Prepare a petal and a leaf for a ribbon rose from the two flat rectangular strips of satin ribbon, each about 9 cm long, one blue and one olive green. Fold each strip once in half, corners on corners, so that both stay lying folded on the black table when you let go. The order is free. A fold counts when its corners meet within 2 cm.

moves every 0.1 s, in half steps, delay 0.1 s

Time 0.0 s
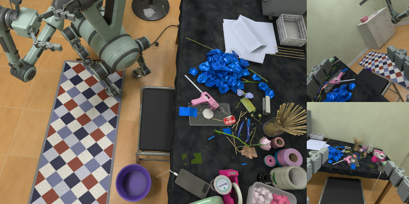C568 R440646366598507483483497402116e364725372 L557673462440507420426532559116e556725562

hold
R507504495502502501500
R518510485501504503500
R535522472503510506500
R555536458505516507500
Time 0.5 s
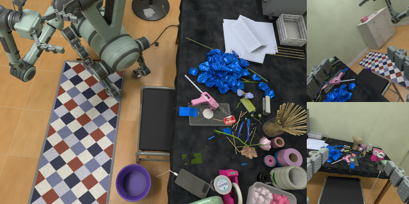C568 R444648363597510479479498402116e363724373 L557673462440507420426532559116e556726562

R567542449507518508500
R570546443508520509500
R570548443507520511500e493472496
R572548444506520510500e503470490
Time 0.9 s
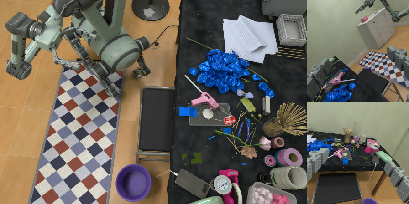C568 R461659349591520465464502407116e360720373 L557673462440507420426532559116e556725562

R570548443507520508500e519476483
R570548443507520508488e543488474
R572548444506520510500e563498467
R569548445507522511475
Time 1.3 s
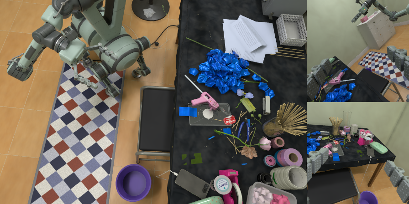C568 R475669338584528454451503413116e369717368 L557673462440507420426532559116e556726562

R569550445507522511500
R572550444507520508462
R571552446507520508500
R571552446507520511461
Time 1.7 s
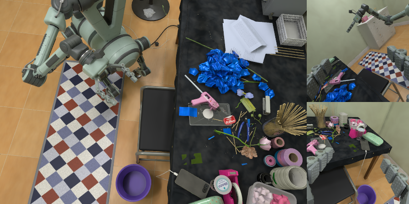C568 R490680326574537444438503421090e386718362 L557673462440507420426532559116e556725562

R569552445507520511500
R569552445506522510476
R568554447506522510500
R569554450507520508479
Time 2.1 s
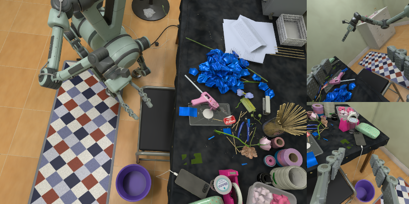C568 R506692314560546435427501432052e404719360 L557673462440507420426532559116e556726562

R569554450505516507500
R570554448502510504479
R570554448
R567558449500500500488
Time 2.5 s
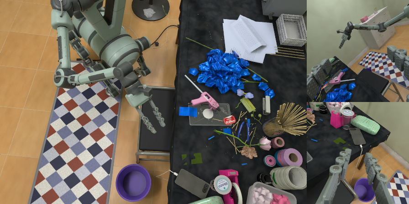C568 R523706301553551432421500438024e419719362 L557673462440507420426532559116e556726562

R566558450
R568560451
R568560451
R567562453e558482515
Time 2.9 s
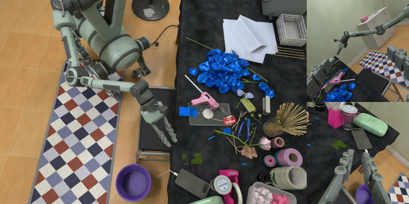C568 R537719290553551432421500438020e431719365 L557673462440507420425532559116e556726562

R564564454e557474517
R558564455e564470521
R548554465e562476525
R532534477
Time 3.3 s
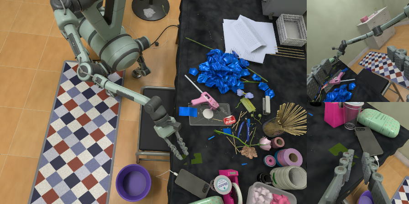C568 R548731282553551432421500438020e445713370 L557673462440507420425532559116e556726561

R516520488
hold
hold
hold
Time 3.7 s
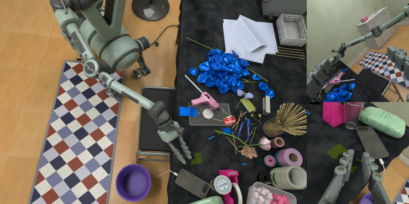C568 R550733280553550432421500438020e449712371 L557673462440507420426532559116e556726561

hold
R500502500
R500506500
R498510499502500501500
R497512501
R497510501501500503500
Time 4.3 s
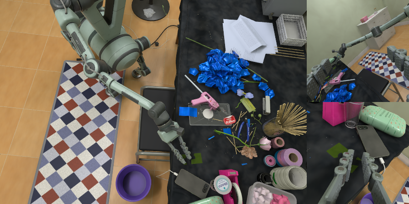C568 R550735280553551433421500438020e449713372 L557673462440507420426532559116e556726561

R498512499
R500510500
R497510501
R498510499
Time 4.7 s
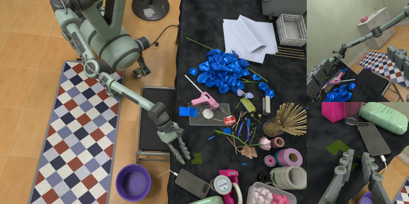C568 R549737280553552433421499438020e448714372 L557673462440507420426532559116e556726561

R500512500
R502512501
R500512500
R500516500
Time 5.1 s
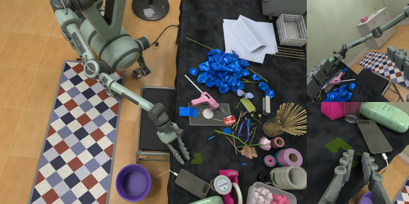C568 R549739280553551432421500438020e448715372 L557673462440507420426532559116e556725561

R500502500
R498500499
hold
hold
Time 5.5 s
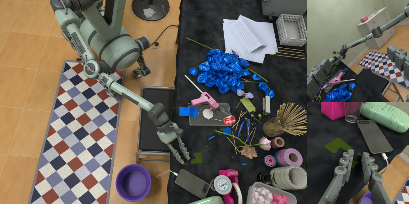C568 R549739280553552433421500438020e449714372 L557673462440507420426532559116e556726561

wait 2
R500504500502500501496
R500508500502500501490
R500508500
R502508501500500500488
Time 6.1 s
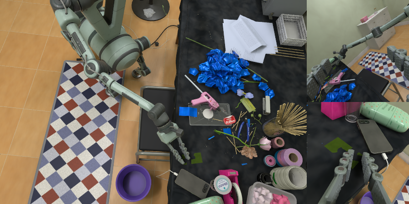C568 R549739280553552433421500438017e449714372 L557673462440507420426532559116e556726561

R503510502
hold
R501508503502500501495
R502508504
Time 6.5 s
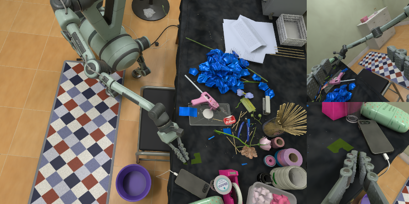C568 R550739281553551433421500438004e449715372 L557673462440507420426532559116e556726561

hold
hold
R493492496
R485480494501502503500
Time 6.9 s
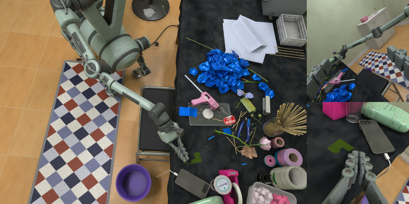C568 R550739281553552433421500438001e449714372 L557673462440507420426532559116e556726561

R478476494
R478484499
R479492497
R485492498
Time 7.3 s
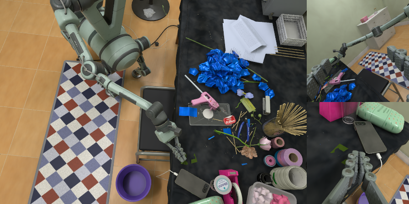C568 R545735280552552432421499439001e444715369 L557673462440507420426532559116e556726561

R502486501497500498500
R518484506496500495500
R529490510494500494500
R530498508493500496500
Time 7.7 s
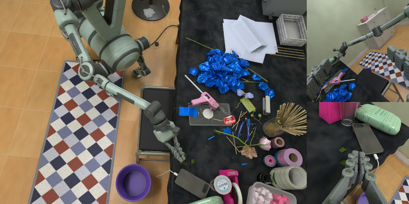C568 R547733281553550431421500439001e444714369 L557673462440507420426532559116e556726561

R519504504495500497500
R506500501
hold
hold
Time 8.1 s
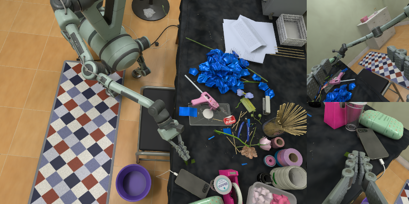C568 R550733281554546430421500439001e446715370 L557673462440507420426532559116e556725561

R511506502e507492504
R520512502498498499500e515488506
R524514502498498496500e520492509
R522516501498500496500e522494513
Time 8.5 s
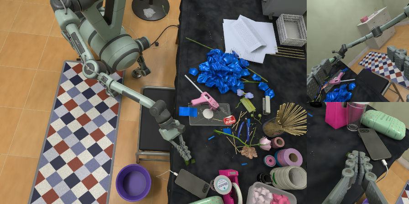C568 R553735282555546430421500438001e449713372 L557673462440507420426532559116e556725561

R517516503497500498500e516498509
R511512502497500498512e509500505
hold
R503500502
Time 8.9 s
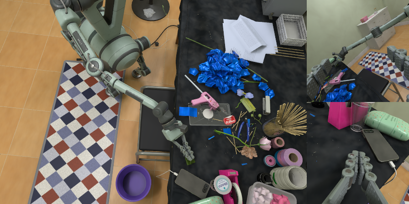C568 R556738282556543429421500438002e451713373 L557673462440507420426532559116e556726561

hold
hold
hold
hold
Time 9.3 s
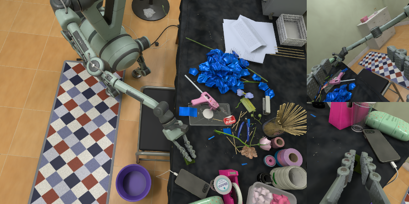C568 R556737282556543429421500438013e452713373 L557673462440507420426532559116e556726561

hold
R499486502
R499472506500500500504
R498458524503506499500e481480484
R497454545504514500507e478468482
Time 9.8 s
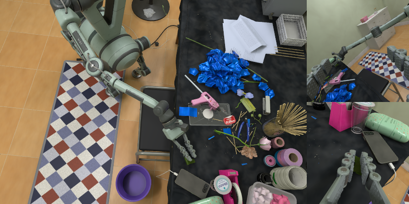C568 R556732285555543428420501440013e449711371 L557673462440507420426532559116e556726561

R494460559508522502500e490464490
R491476567510530503500e504458500
R491486571510534503500e518452508
R490492573511534504500e530456515
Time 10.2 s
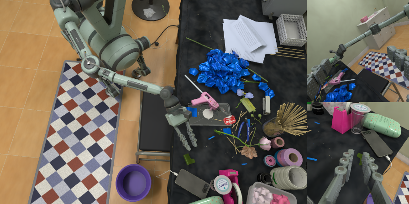C568 R554726299538548421410502457020e449702371 L557673462440507420426532559116e556726561

R489498575512534503500e534472522
R491504576512534503500e541474529
R492510574511534504500e544474535
R492512574511534504500e549486540
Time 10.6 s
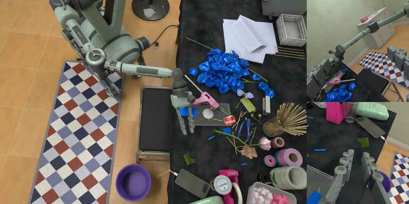C568 R552726315517556419402503481020e457695376 L557673462440507420426532559116e555725561

R492518574511534504500e548496544
R492522574511532504500
R492526569510530503500
R493530563508526502500
